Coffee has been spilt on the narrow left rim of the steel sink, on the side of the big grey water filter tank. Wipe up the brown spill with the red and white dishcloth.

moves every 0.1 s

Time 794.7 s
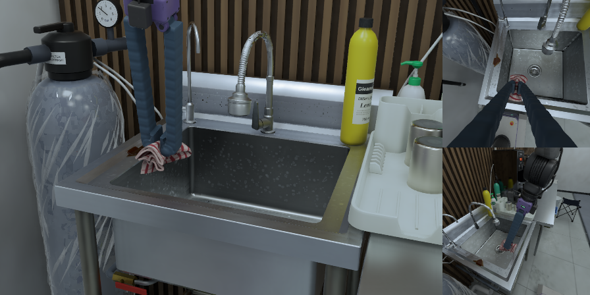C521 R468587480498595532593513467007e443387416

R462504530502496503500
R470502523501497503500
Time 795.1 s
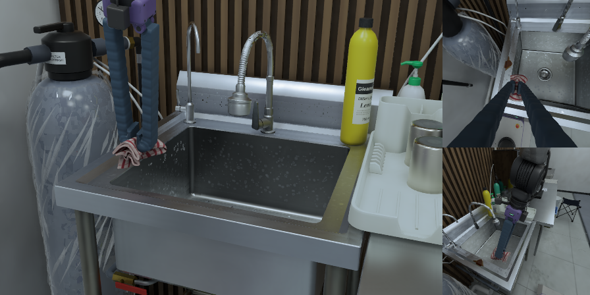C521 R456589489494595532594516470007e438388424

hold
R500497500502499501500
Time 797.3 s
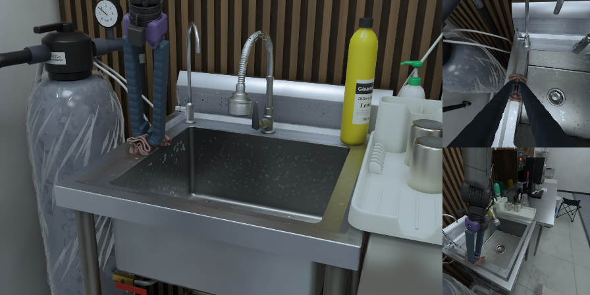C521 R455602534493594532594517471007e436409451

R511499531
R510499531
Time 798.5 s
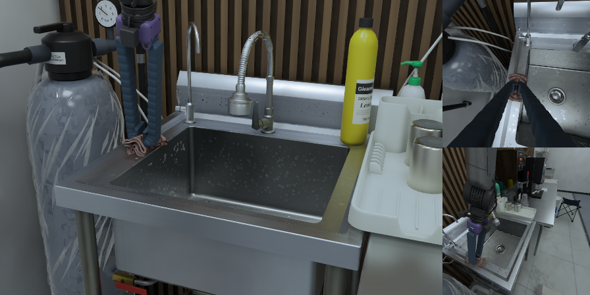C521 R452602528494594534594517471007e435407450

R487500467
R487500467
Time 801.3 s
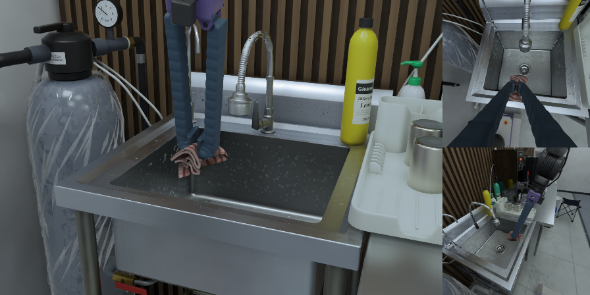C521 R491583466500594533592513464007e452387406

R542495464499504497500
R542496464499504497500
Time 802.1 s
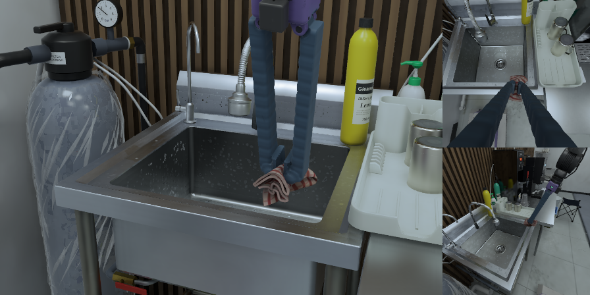C521 R529581435509594532589507454007e466389385

R542497465498504497500
R542497464499504497500
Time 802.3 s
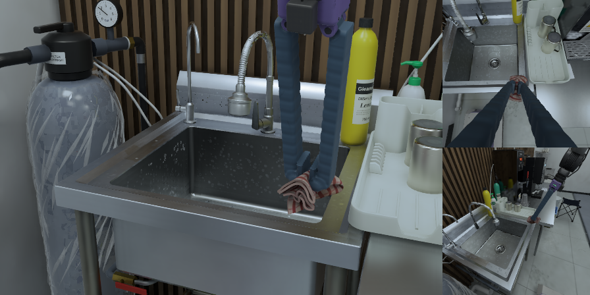C521 R538581427511594532587506452007e469390380

R542497464499504497500
R541497465499504497500
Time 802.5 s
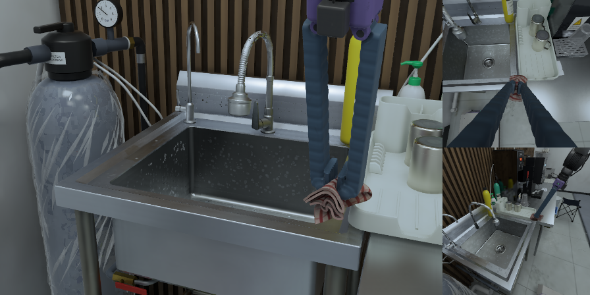C521 R547580419513594531586505450007e473392375

R541500466498504497500
R539504467498504496500
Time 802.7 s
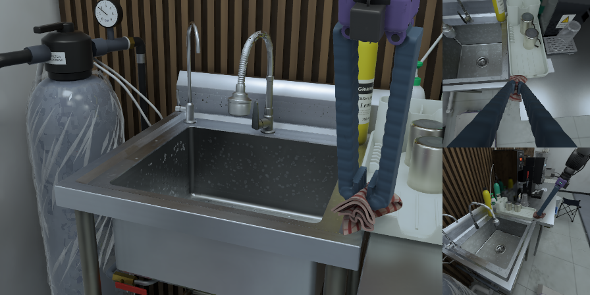C521 R556581412515594530585504448007e476394371

R534513472499504497500
R527521477499503497500
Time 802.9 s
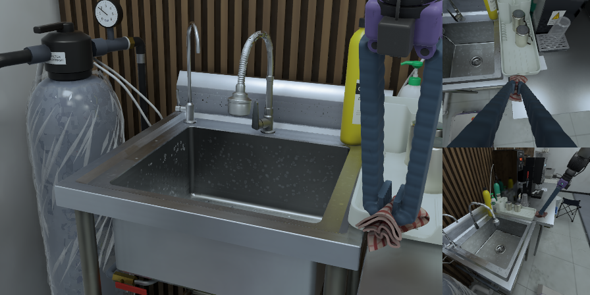C521 R563584406517594530584503446007e481397368

R519527484499502497500
R512528489499502498500
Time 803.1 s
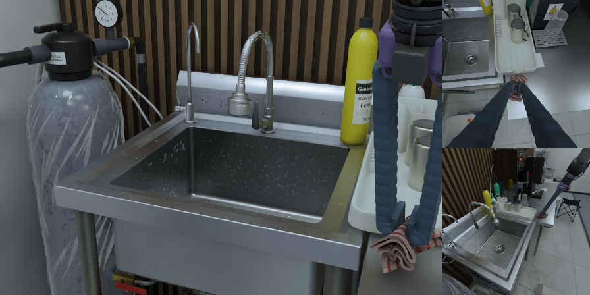C521 R567591403518594530583501445007e486402366

R507526493
R504521496
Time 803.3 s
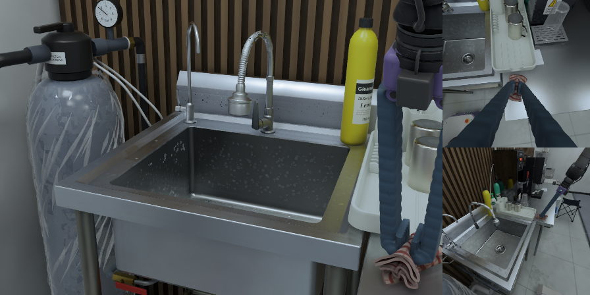C521 R568597401518594529583501444007e490406366

R501510498
hold
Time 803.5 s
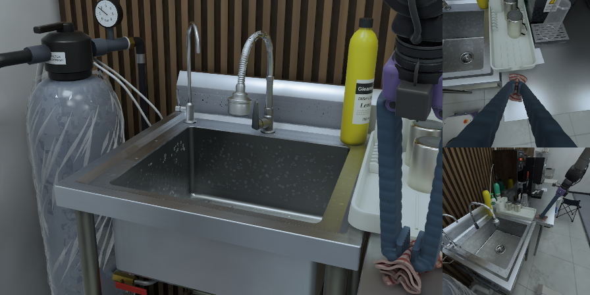C521 R569598401519594529583501444007e491408366

R500499500500501499500
R500500500
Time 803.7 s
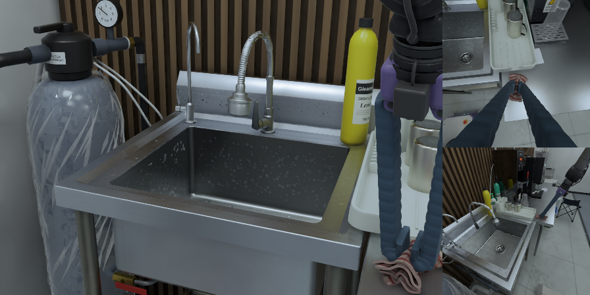C521 R569598401519594529583500444007e491408366

hold
R500499500500500500540
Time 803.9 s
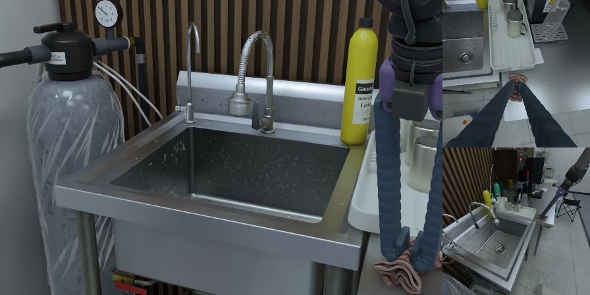C521 R569598401520594529583500444010e491408366

R500499500500500500540
R500499500500500500540
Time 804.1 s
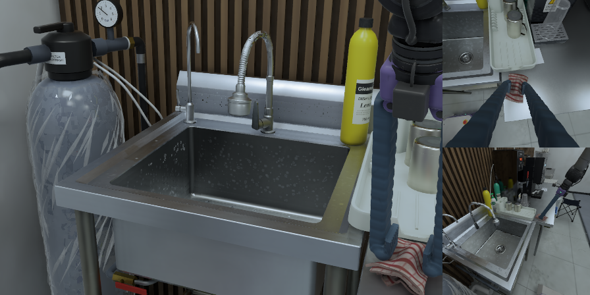C521 R569598401519594529583500444055e491408366

R500499499500500500516
R500497499500500500508
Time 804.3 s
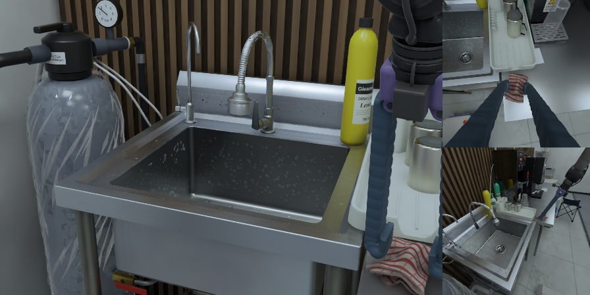C521 R569598401519594529583500444063e491408366

R499489498
R497478496500500500522
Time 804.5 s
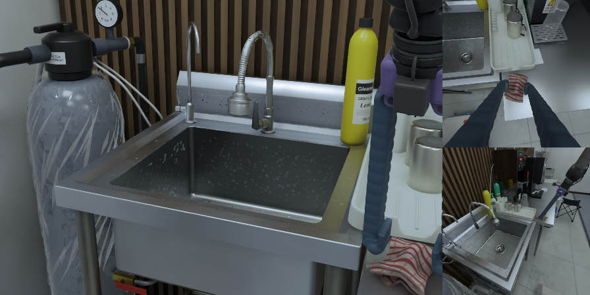C521 R568596401519594529583500444070e490407366

R495466492
R492458489500500500536
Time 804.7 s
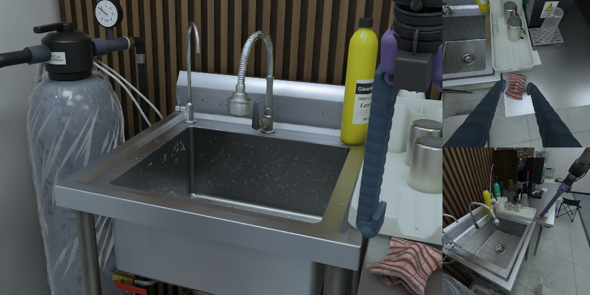C521 R567588399520594529583500444092e486402364

R490455486
R488457484500500501527
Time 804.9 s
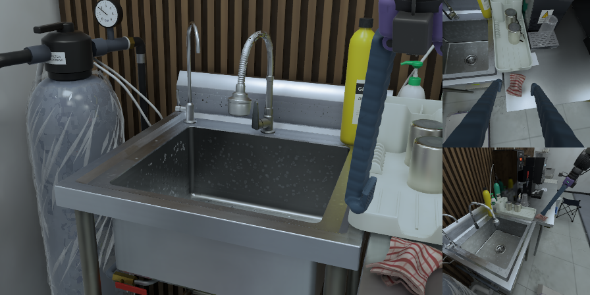C521 R565578395520594529583500443122e479395362

R491467486500500501500
R494477490
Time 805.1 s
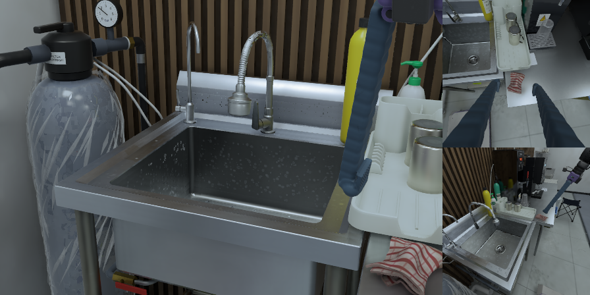C521 R563571392520593529582500443130e473391360

R497488496
hold
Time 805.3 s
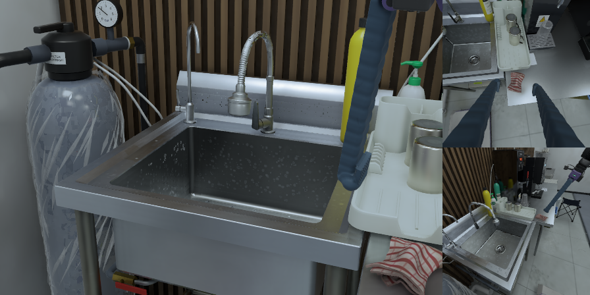C521 R562570392520594529582500443130e471389359

hold
hold
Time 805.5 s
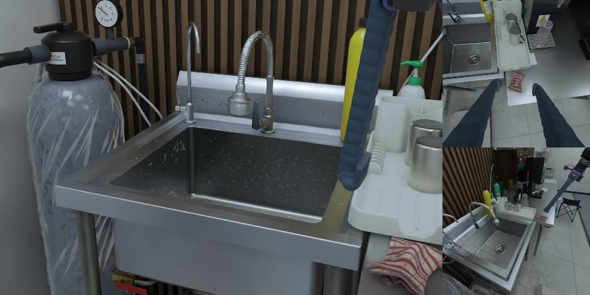C521 R562570392520594529582500443130e471389359

R500498499
hold
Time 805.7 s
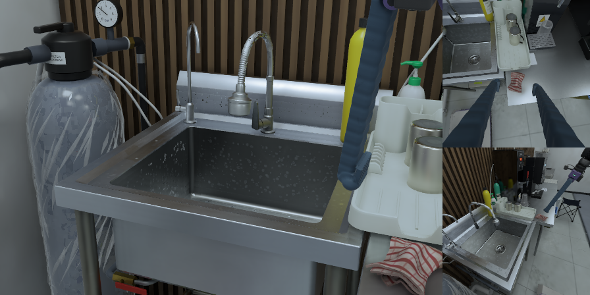C521 R562570392520594529583500443130e471389359

R501498499
hold
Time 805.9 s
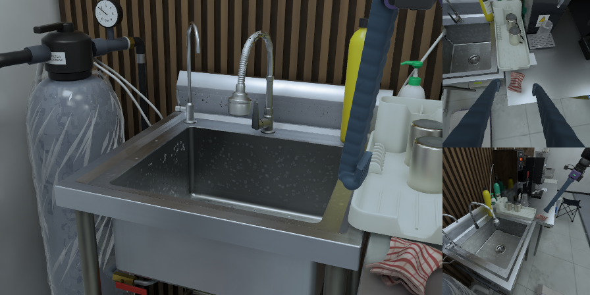C521 R563569392520594529583500443130e471389359

hold
hold
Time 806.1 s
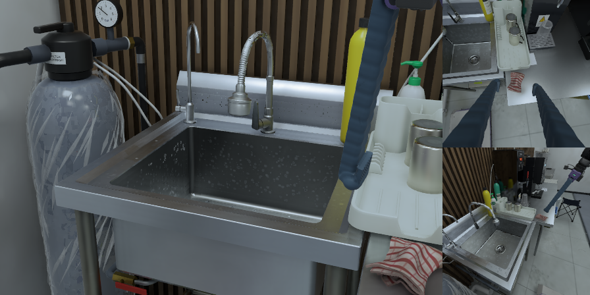C521 R563569392520594529583500444130e471389359

hold
hold
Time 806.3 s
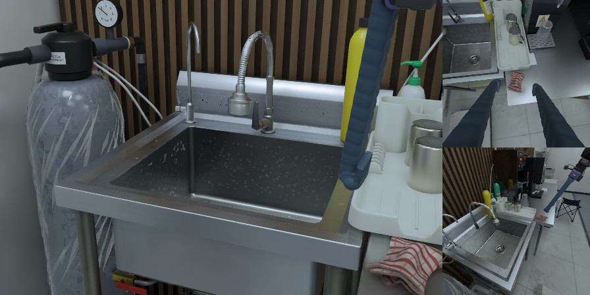C521 R563569392520594529583500444130e471389359

hold
hold
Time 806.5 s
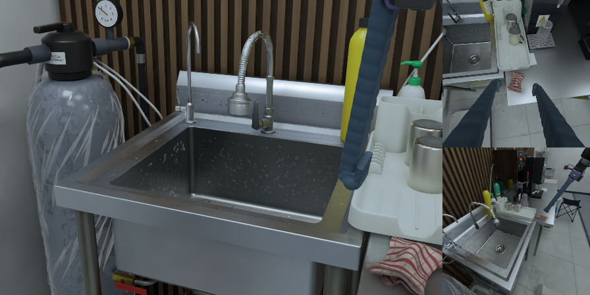C521 R563569392520594529583500444130e471389359

hold
hold
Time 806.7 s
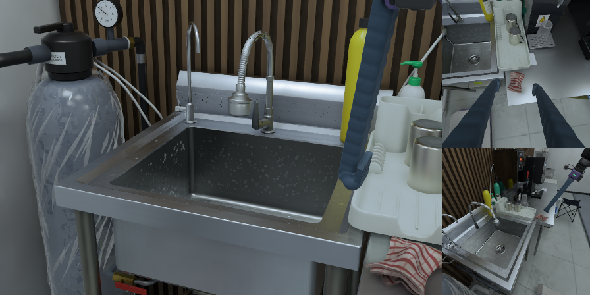C521 R563569392520594529583500444130e471389359

hold
hold
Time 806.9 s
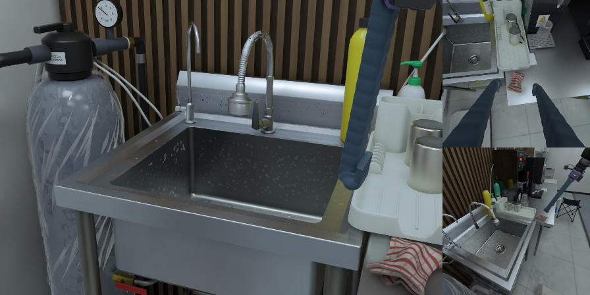C521 R563569392520594529583500444130e471389359

hold
hold
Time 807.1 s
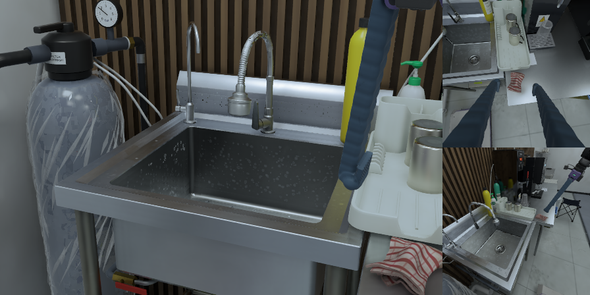C521 R563569392520594529583500444130e471389359

hold
hold
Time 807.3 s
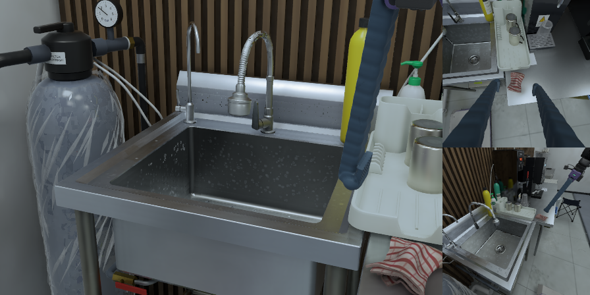C521 R563569392520594529583500444130e471389359

done
